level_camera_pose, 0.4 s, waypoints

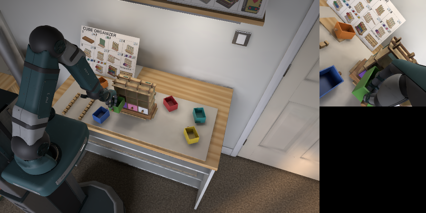R -229 959 810, 5 100 -7, 34 5 94, 0, tips 15 40 124, 21 53 125, 5 54 124. Base. Camera 1108, 2 76 65, 100 -3 0
R443740452505600493534505594000t500500500i500500500m500500500 B500500500

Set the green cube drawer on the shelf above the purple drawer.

R445741459507600496534501594000t502512496i499492497m500494497
